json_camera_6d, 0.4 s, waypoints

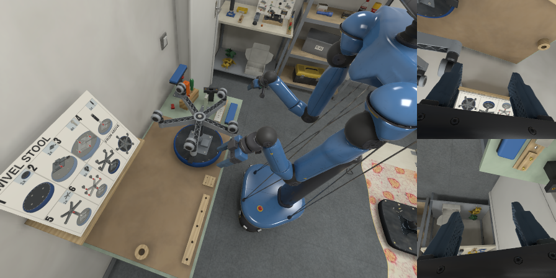R 317 -356 1331, -17 0 99, -98 13 -17, 72. L 53 76 822, -69 38 62, -5 82 -56, 68. Base. Camera 1129, 7 -57 -82
{"right": {"position": [0.317, -0.356, 1.331], "rotation": [0.127, 0.992, 0.018, -0.977, 0.128, -0.169], "gripper": 0.072}, "left": {"position": [0.053, 0.076, 0.822], "rotation": [0.722, 0.418, 0.551, -0.048, 0.824, -0.564], "gripper": 0.068}, "base": [0.000, 0.000, 0.000]}

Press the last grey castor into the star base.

{"right": {"position": [0.317, -0.356, 1.331], "rotation": [0.127, 0.992, 0.019, -0.977, 0.128, -0.169], "gripper": 0.072}, "left": {"position": [0.048, 0.094, 0.808], "rotation": [0.721, 0.433, 0.542, -0.061, 0.818, -0.572], "gripper": 0.068}, "base": [0.000, 0.000, 0.000]}
